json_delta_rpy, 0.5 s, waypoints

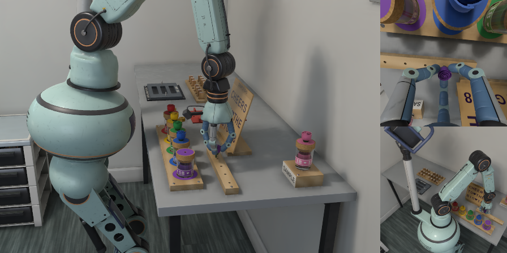R 312 -208 58, 0 0 -100, 43 90 0, 20, tips 0 -16 146, 16 10 146, -16 10 146. Base. Camera 36 -1360 594, 16 92 -37, 99 -17 1

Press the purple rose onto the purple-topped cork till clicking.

{"arm": {"position": {"x": -74.9, "y": -53.4, "z": 70.0}, "rotation": {"roll": 0.4, "pitch": -0.1, "yaw": 0.0}, "grip": 0.04, "thumb": {"thumb_x": 0.0, "thumb_y": 24.5, "thumb_z": -14.8}, "index": {"index_x": -30.3, "index_y": -17.7, "index_z": -22.2}, "middle": {"middle_x": 30.1, "middle_y": -18.0, "middle_z": -22.2}}, "base": {"forward": 0.0, "left": -0.1, "turn_left": 0.0}}
